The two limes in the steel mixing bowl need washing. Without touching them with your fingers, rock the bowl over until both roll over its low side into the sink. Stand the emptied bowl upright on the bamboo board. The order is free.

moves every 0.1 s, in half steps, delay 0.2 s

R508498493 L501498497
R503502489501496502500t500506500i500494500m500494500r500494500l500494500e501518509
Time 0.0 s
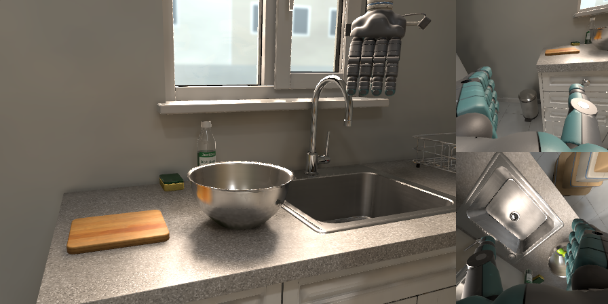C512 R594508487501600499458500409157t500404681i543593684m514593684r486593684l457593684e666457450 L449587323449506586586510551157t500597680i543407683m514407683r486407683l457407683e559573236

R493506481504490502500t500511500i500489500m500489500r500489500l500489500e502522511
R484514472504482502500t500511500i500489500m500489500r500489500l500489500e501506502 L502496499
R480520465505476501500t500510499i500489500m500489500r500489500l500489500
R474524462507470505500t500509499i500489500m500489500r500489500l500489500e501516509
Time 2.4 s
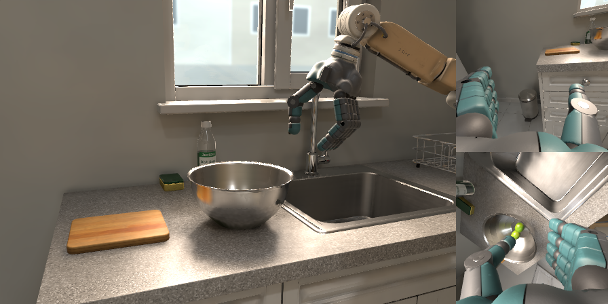C512 R551537466469595507579530447069t500450681i543545684m514545684r486545684l457545684e646509462 L449587323449507586586510551157t500597680i543407683m514407683r486407683l457407683e559573236

R476510498508464507500
R477510500508464507500
R479510500508464507500
R484510500507464505500
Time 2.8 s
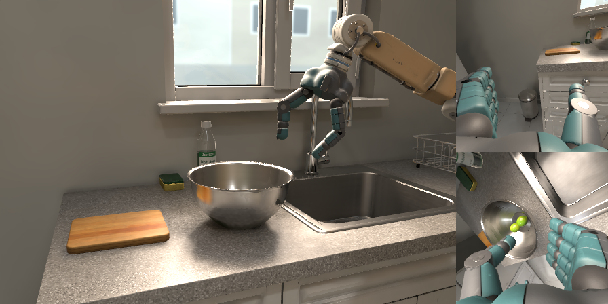C512 R545540465463593503589536473070t500450681i543546684m514546684r486546684l457546684e643515461 L450587323449507586586510551157t500597680i543407683m514407683r486407683l457407683e559573236

R487508498507466505500
R490504499507470505500
R496502498506478503500
R499500498504486502500
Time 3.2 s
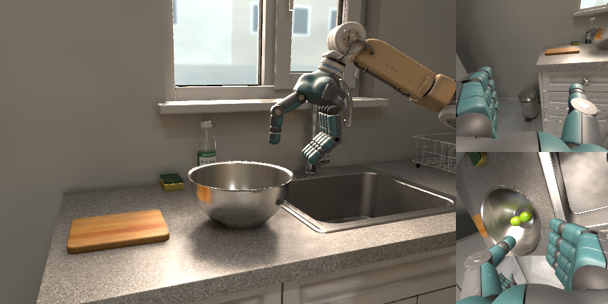C512 R541543466459591498591541500070t500450681i543546684m514546684r486546684l457546684e641518460 L449587323449507586586510551157t500597680i543407683m514407683r486407683l457407683e559573236

hold
hold
hold
R502496496
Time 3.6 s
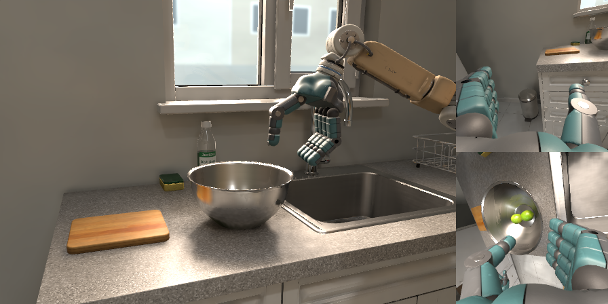C512 R540544466458591496590542509070t500450681i543546684m514546684r486546684l457546684e641519459 L450587323449507586586510551157t500597680i543407683m514407683r486407683l457407683e559573236

hold
R504494495
R506494494
R504494495
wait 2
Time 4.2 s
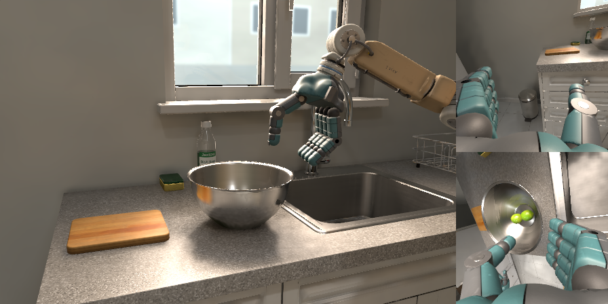C512 R540543466458591496590542508070t500450681i543546684m514546684r486546684l457546684e642518460 L449587323449507586586510551157t500597680i543407683m514407683r486407683l457407683e559573236

hold
R503512498t500505500i500495500m500495500r500495500l500495500
R504528500t500511500i500489500m500489500r500489500l500489500
R506548506t500512500i500488500m500488500r500488500l500488500
R508560509501498502500t500503500i500499500m500499500r500499500l500499500
